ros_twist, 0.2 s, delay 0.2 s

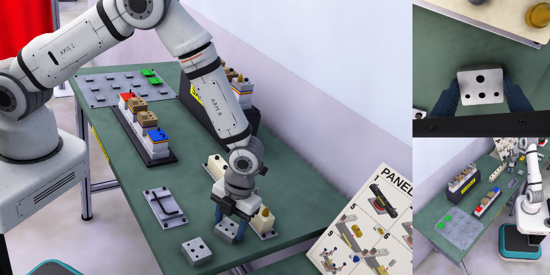R 195 -529 14, 0 0 -100, -16 -99 0, 56. Base. Camera -458 -724 691, 77 35 -53, 48 -87 13

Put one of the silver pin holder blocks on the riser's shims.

twist: {linear: {x: 0.005, y: 0.009, z: 0.122}, angular: {x: 0.01, y: 0.00, z: 0.09}}
gripper: {position: 0.046}
cmd_vel: {linear: {x: 0.000, y: 0.000}, angular: {z: 0.00}}
